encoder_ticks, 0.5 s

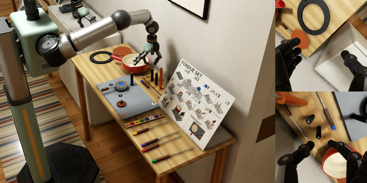R joints 112 11 -130 65 -65 34 -12, 662 -151 147, 0 1 -100, -91 41 0, 29, tips 0 -24 145, 23 102 129, 0 22 146, -23 101 131. L joints 124 81 -113 109 -79 14 64, 491 422 203, 24 -24 -94, -53 78 -33, 88, tips 0 54 145, 23 -52 147, 0 -52 147, -23 -52 147. Torso joints 721. Base. Camera -223 -1559 1135, 39 71 -59, 87 -49 -1
3317,2178,565,2793,1311,2432,1916,29,0,-24,145,23,102,129,0,22,146,-23,101,131,3455,2974,761,3285,1148,2202,2779,88,0,54,145,23,-52,147,0,-52,147,-23,-52,147,721,0,0,2048

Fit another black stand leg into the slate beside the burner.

3297,2169,569,2763,1304,2427,1885,29,0,-24,145,23,102,129,0,23,146,-23,103,129,3455,2974,761,3284,1147,2203,2780,89,0,54,145,23,-52,147,0,-52,147,-23,-52,147,721,0,0,2048
